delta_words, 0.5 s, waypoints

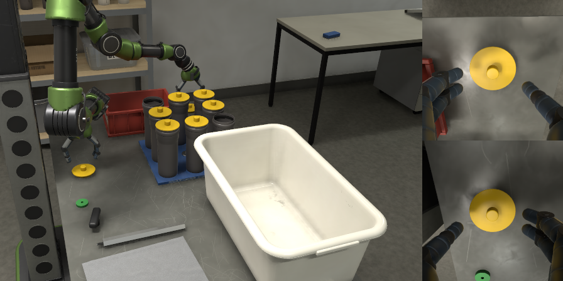R -446 967 1509, -1 100 0, 91 0 42, 79, tips 0 -49 145, 12 48 146, -12 47 146. L -65 967 2073, 0 100 0, 97 0 25, 80, tips 0 49 145, 12 -47 147, -12 -48 147. Base. Camera 1038, 2 50 86, 100 -4 0

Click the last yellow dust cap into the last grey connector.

R left 1 down 24 near 3 close 25t500513500i500487500m500487500 L right 2 down 23 away 1 close 24t500487500i500512500m500512500 B500500500
